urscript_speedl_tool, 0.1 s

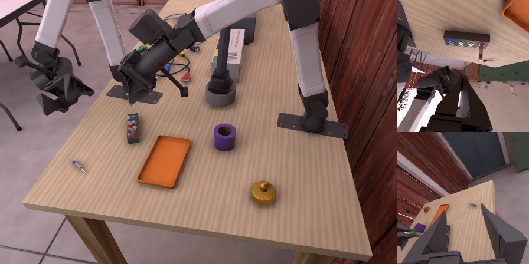R -405 458 609, 32 28 -91, -88 44 -17, 75. L -201 469 633, -78 62 -6, 4 -5 -100, 7. Camera 585, -3 69 73, 100 4 0

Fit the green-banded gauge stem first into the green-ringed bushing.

speedl(in_tool([0.000, 0.000, 0.000, 0.00, 0.00, 0.00]), a=5) # right
rq_move(0) # right
speedl(in_tool([0.061, -0.021, 0.079, 0.10, -0.08, -0.01]), a=5) # left
rq_move(255) # left
